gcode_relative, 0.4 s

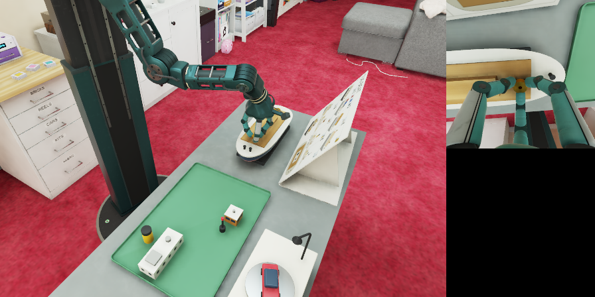R 445 269 878, -2 -4 -100, -28 -96 5, 19, tips 0 -19 152, 15 9 152, -16 9 152. Base. Camera 963 -355 1516, -56 51 -66, 67 74 1

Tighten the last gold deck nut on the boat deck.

G91 G1 X0.6 Y-0.1 Z0.5 A0.2 B-0.1 C-25.2 S4.9
